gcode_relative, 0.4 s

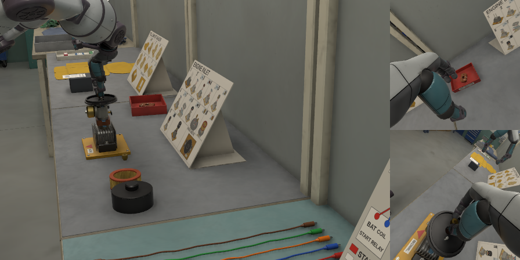R 593 -64 200, -2 -1 -100, -8 100 -1, 4, tips 21 41 152, 24 76 155, 9 55 79. L 614 337 305, 0 0 -100, -100 5 0, 80, tips 21 -8 153, 34 -108 155, 9 -108 154. Base. Camera 381 -1828 628, 28 91 -31, 95 -31 -3

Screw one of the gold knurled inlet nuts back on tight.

T1 G91 G1 X0.1 Y-0.2 Z0.7 A-0.1 B0.1 C-17.0 S6.3
T1 M100 (thumb) -0.6 -4.8 0.7
T1 M100 (index) -0.2 3.9 0.0
T1 M100 (middle) 0.0 -1.1 -0.1
T2 G91 G1 X0.0 Y0.0 Z0.0 A0.0 B0.0 C0.0 S79.5
